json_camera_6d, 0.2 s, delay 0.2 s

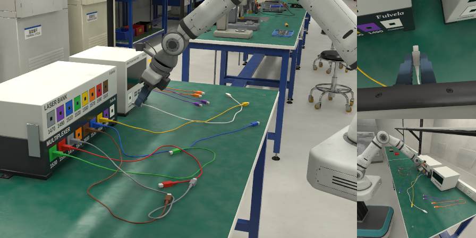R -118 -56 1521, -49 75 44, 34 -30 89, 11. Base. Camera 521, 3 -95 -32
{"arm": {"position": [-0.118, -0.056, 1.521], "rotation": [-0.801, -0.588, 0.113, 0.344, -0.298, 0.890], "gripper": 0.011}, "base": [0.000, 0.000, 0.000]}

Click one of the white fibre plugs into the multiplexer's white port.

{"arm": {"position": [-0.160, -0.033, 1.503], "rotation": [-0.819, -0.571, 0.056, 0.275, -0.305, 0.912], "gripper": 0.000}, "base": [0.000, 0.000, 0.000]}
